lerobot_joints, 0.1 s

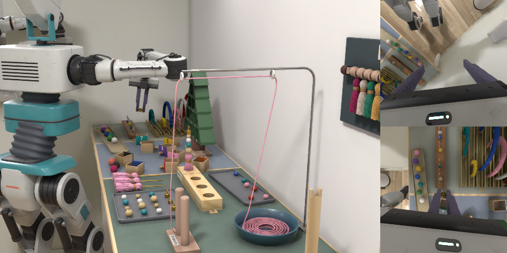R joints 98 76 -92 126 -85 75 25, 403 -256 142, 21 25 -95, 45 -88 -13, 17. L joints 126 40 -101 100 -61 98 -121, 420 180 289, 0 0 -100, 0 100 0, 128. Torso joints 334. Base. Camera -1427 -1182 548, 91 34 -23, 35 -94 0
{"right_j1.pos": 98.0, "right_j2.pos": 76.2, "right_j3.pos": -91.6, "right_j4.pos": 126.2, "right_j5.pos": -84.9, "right_j6.pos": 74.9, "right_j7.pos": 24.6, "right_grip.pos": 13, "left_j1.pos": 126.1, "left_j2.pos": 40.1, "left_j3.pos": -100.8, "left_j4.pos": 100.1, "left_j5.pos": -61.0, "left_j6.pos": 97.9, "left_j7.pos": -120.5, "left_grip.pos": 100, "t1.pos": 334.2, "forward.pos": 0.0, "left.pos": 0.0, "turn_left.pos": 0.0}

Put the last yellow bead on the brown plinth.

{"right_j1.pos": 100.6, "right_j2.pos": 62.8, "right_j3.pos": -95.2, "right_j4.pos": 118.7, "right_j5.pos": -85.8, "right_j6.pos": 75.8, "right_j7.pos": 26.6, "right_grip.pos": 9, "left_j1.pos": 126.1, "left_j2.pos": 40.1, "left_j3.pos": -100.8, "left_j4.pos": 100.0, "left_j5.pos": -60.9, "left_j6.pos": 98.0, "left_j7.pos": -120.6, "left_grip.pos": 100, "t1.pos": 333.8, "forward.pos": -0.1, "left.pos": 0.0, "turn_left.pos": 0.0}
